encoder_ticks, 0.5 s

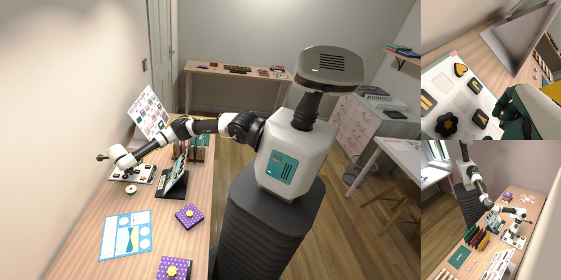R joints -13 66 74 48 -101 125, 170 -689 46, -11 17 -98, -79 -61 -1, 17, tips 17 24 106, 17 70 108, 6 43 74, -10 40 66, -22 39 60. Torso joints 385. Base. Camera 642 85 888, -68 -45 -59, -60 80 9
1898,2794,2891,2590,904,3470,17,17,24,106,17,70,108,6,43,74,-10,40,66,-22,39,60,385,0,0,2048

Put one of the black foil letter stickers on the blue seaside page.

1905,2781,2837,2586,915,3474,18,17,24,106,17,70,108,6,43,74,-10,40,67,-21,40,60,385,0,0,2048
